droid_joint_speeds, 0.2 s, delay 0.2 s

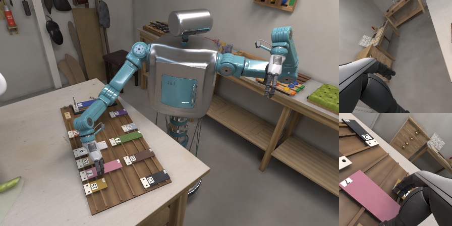R joints 47 27 -20 64 56 -69 -40, 605 -280 46, -1 0 -100, 74 67 -1, 70, tips 15 4 124, 22 89 126, 4 89 125. L joints -8 87 72 123 100 -108 32, 315 412 450, 0 0 -100, -100 0 0, 96, tips 15 12 123, 21 -106 124, 4 -106 125. Torso joints 320. Base. Camera 1277 176 937, -79 -15 -59, -23 97 5

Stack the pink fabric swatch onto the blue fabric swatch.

[-0.01, -0.01, 0.00, -0.04, 0.00, 0.03, -0.03, 0.30, 0.000, 0.015, 0.000, 0.000, -0.010, 0.000, 0.000, -0.013, 0.000, 0.00, 0.00, 0.00, 0.00, 0.00, 0.00, 0.00, 0.00, 0.000, 0.000, 0.000, 0.000, 0.000, 0.000, 0.000, 0.000, 0.000, 0.000, 0.000, 0.000, 0.00]
